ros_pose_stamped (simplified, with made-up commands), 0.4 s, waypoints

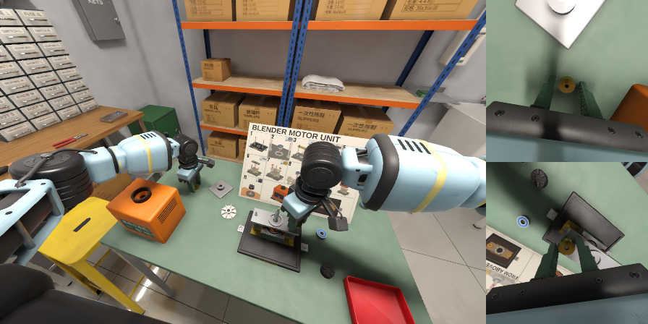R 448 -82 933, 0 0 -100, -69 73 0, 32. L 607 312 817, 0 0 -100, -99 10 0, 38. Base. Head 12 40. Camera 187 17 1345, 75 15 -64, 20 -98 0
right_pose: {position: {x: 0.4479, y: -0.0823, z: 0.9327}, orientation: {x: 0.370, y: -0.929, z: 0.000, w: 0.000}}
right_gripper: {position: 0.0320}
left_pose: {position: {x: 0.6071, y: 0.3116, z: 0.8166}, orientation: {x: 0.669, y: -0.743, z: -0.002, w: 0.001}}
left_gripper: {position: 0.0377}
base: {forward: 0.0000, left: 0.0000, turn_left: 0.000}
head: {pan: 0.201, tilt: 0.697}

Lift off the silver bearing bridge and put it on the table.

right_pose: {position: {x: 0.4478, y: -0.0828, z: 0.9327}, orientation: {x: -0.062, y: -0.998, z: 0.003, w: -0.002}}
base: {forward: -0.0002, left: -0.0002, turn_left: 0.000}
